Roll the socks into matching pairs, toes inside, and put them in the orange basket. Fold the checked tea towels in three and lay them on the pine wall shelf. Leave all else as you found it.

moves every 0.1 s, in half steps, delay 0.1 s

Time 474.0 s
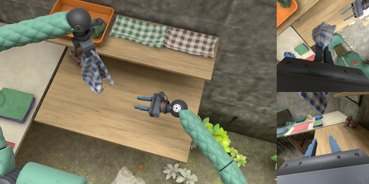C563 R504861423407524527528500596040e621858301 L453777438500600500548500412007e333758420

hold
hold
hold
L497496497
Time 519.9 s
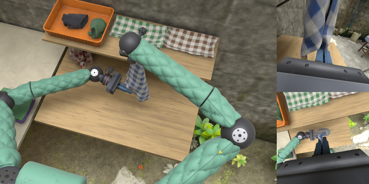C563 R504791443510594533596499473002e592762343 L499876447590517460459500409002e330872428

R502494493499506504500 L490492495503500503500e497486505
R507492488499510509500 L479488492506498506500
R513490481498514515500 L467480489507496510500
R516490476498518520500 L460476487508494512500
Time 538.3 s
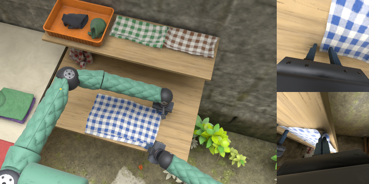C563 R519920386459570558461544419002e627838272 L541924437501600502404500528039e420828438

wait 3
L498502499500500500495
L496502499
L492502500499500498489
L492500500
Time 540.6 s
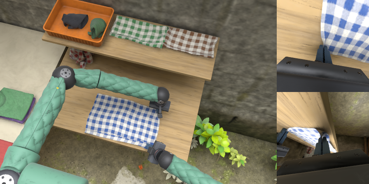C563 R519920386459570558461544419002e627838272 L537924438500600501404500528002e416828439

R493494498501478491500 L494490502502500499500
R491492499503472489500 L492484502504498499500
R491490497504470486500 L490480503
R488486495504470484500 L488478502503498497500
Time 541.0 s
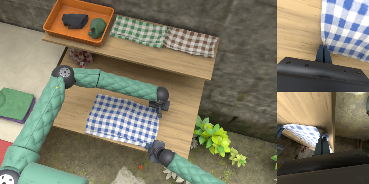C563 R519919386455572553476547415002e627836274 L536923439501600503404500527002e415826439

R489484497502468485500 L484476503
R489482497502468487500 L483474505504498499500
R489480499502470487500 L483474505
R487480498504470486500e501480531 L481472506504498499500e495486504
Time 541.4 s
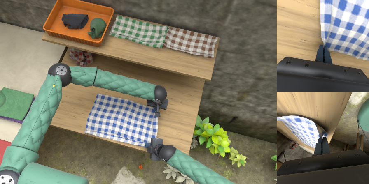C563 R517916386452575544500551414002e628833278 L534919440502600505404501526002e412823440

R487478498504468486500 L478472505
R489476497502468487500 L478470505504498499500
R489478497502468487500 L476468505502496499500
R487474498504466484500 L475466506502494499500
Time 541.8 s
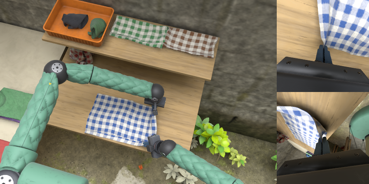C563 R515913386450579537521552417002e628829282 L530914441503600507403501525002e408819441

R484472496504466484500 L472466504501490498500
R483466493504466484500 L467464502501486498500
R481462491504464484500e497476539 L461458502501486498500e474478504
R480456489504464484500 L456454499502486499500e470472503
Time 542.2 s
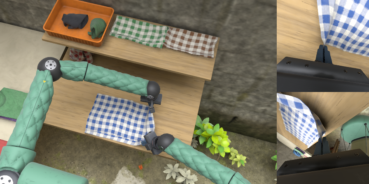C563 R513908385451583527546550427002e627826288 L525908442503600509402501520002e401814442

R480452489504464484500 L452452500502486499500e461474503
R478452490504466484500 L449452499499486498500e461482503
R478448490504464484500 L448450499499486498500e457480503
R481448491504464484500 L448450499501486498500e454478501
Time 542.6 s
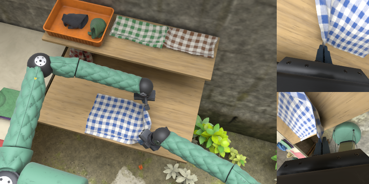C563 R509899383455588517569546444002e626820295 L516899443503599511400502510002e391807443

R483448493504464484500 L448448499501486498500e458478500
R483448493504464484500 L448448499500484500500e456478499
R484446496504464484500 L448448501500484500500e460480498
R489448499504464484500 L450452501499482498500e457480496
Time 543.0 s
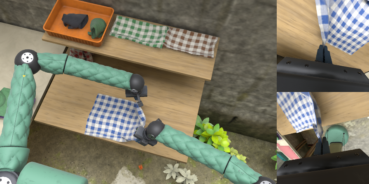C563 R506887382463593508587537468002e624813303 L504887443504599512400504498002e379800443

R490448503503464482500 L449446503499480498500
R489448505503464482500 L448448501499480498500
R492446509504464484500 L449446503499478498500
R493446512504466484500 L447446504498478499500
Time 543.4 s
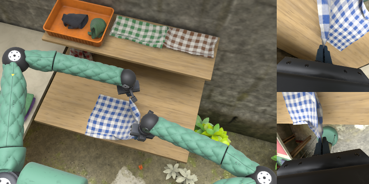C563 R504878382472596503595528490002e621805312 L495878443503599512401505486002e368794442

R496446514504464484500e480460544 L446444502498478499500e453480489
R496444516504464484500e477458542 L446442502498478499500e452474487
R497442518504464484500e477464541 L449444505499478498500
R500442521504464484500e476464539 L449442505499478498500
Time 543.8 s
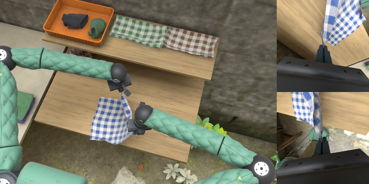C563 R503865385484599499597516519002e618796319 L483866444503599511405507468002e357788439

R500444521504466484500 L454444506498478499500
R503442522504466484500 L458440507498478499500
R506440525504466486500 L462440505498476499500
R508438527503466489500 L464438507498474499500
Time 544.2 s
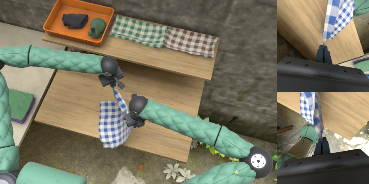C563 R504855390494600499591506541002e613788325 L475856446503599511411507455002e347783436

R512436532502470493500e488478514 L467438508498474499500e481480487
R515434541501472498500e489480512 L467434510496474499500e479476486
R518432551502474499500e490486514 L470432511496474499500e483478486
R521432556502474499500e487488519 L473430514496474499500e488480489
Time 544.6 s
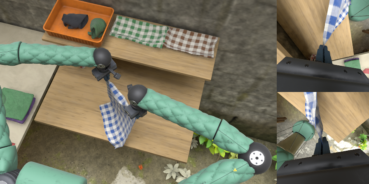C563 R506843396500600500579500561002e611783327 L468843448502600510421508440002e340778432

R523432562504474499500 L474430516496472499500e490480488
R523434562503474497500 L475436514496474499500e495482491
R523438562501474498500 L481438514496474499500e500482492
R520444559502474499500 L485444513496474499500
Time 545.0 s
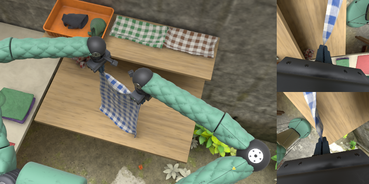C563 R512827411500600502564498577002e608779329 L462828451501600506436505424002e336772428

R519452555502476499500 L491450511498474501500
R518458551502478499500 L495458510498478501500
R516464545499482498500 L499464509498482501500
R514464546499486498500e480492531 L497464511498486501500
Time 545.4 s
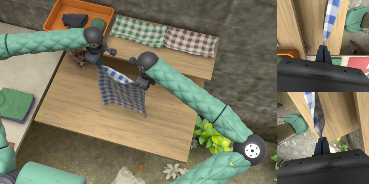C563 R516817423500600502549498587002e606778333 L460818454500600504450503413002e336768426

R513466544500488500500e480492531 L498466513498486501500
R513468542500488500500e482496531 L500468513498486499500
R513470542500486500500 L500472515498486499500
R512474540500486500500 L500474515498486501500
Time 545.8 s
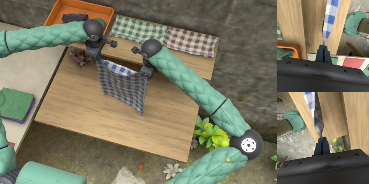C563 R520811432500600501541499591002e602776338 L460811457500600502459502409002e337765425

R512478538498486501500 L500478515498488501500
R511482536498488499500 L504482513500488500500e524494503
R509488529499490498500 L502486512500490500500
R506490519500492500500 L500488508500492500500
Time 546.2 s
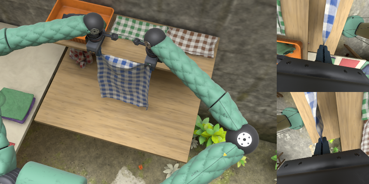C563 R522807441499600500531500595002e599776343 L461807461500600500468500405002e339763425

R500494508 L499494502
L500498500500498500500
R498496499 L498498499
hold
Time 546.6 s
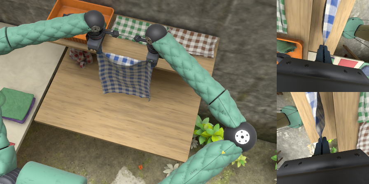C563 R523806444499600500528501596002e598776345 L461806462500600500471500404002e340762425

hold
hold
R495496497
R493496498
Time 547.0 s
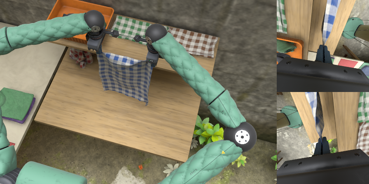C563 R523806444499600500528500596002e598776345 L461806462500600500472500404002e340762425

hold
hold
hold
hold
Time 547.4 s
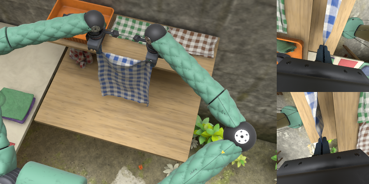C563 R523806444499600500528500596002e598776345 L461806462500600500472500404002e340762425

hold
hold
hold
hold
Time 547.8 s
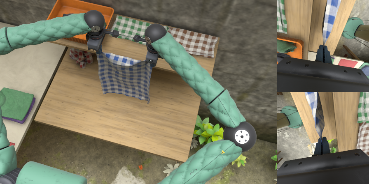C563 R523806444499600500528500596002e598776345 L461806462500600500472500404002e340762425

hold
hold
hold
hold
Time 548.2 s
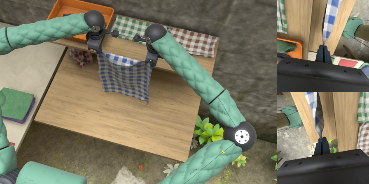C563 R523806444499600500528500596002e598776345 L461806462500600500472500404002e340762425

hold
hold
hold
hold
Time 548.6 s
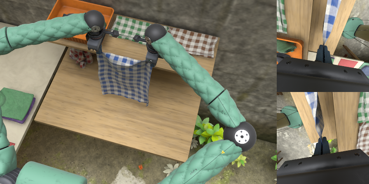C563 R523806444499600500528500596002e598776345 L461806462500600500472500404002e340762425

hold
hold
hold
hold
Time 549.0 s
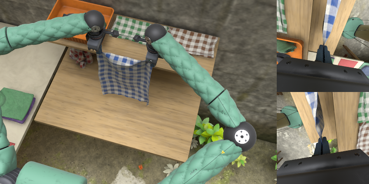C563 R523806444499600500528500596002e598776345 L461806462500600500472500404002e340762425

hold
hold
hold
hold
R503502510e490500516 L500502508
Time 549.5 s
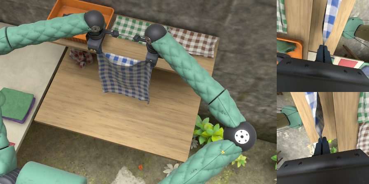C563 R523806444499600500528500596002e598776345 L461806462500600500472500404002e340762425

R508506520e488504522 L505506522
R512512532 L508512533
R516520537 L510518539
R515522535 L509520537
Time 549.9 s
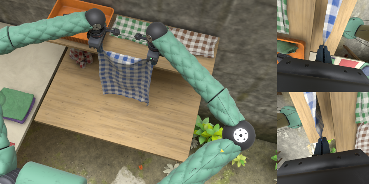C563 R524807447499600500528500596002e597776347 L462807465500600500472500404002e342763426

R511520530501500498500 L507520531
R510520524 L506518525
R508518519 L502520520e523518514
R507520515 L501520516e521518513
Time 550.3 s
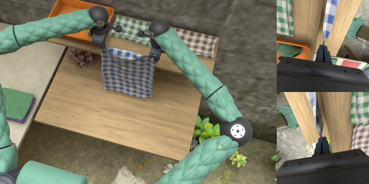C563 R528813455500600500528500596002e596779350 L464813474499600500472500404002e346767429

R505522511 L502520512e519520513
R502524508 L500524508e517522514
R501524504 L499524504e514520512
R499524498502500499500 L498522499501498498500e510520512
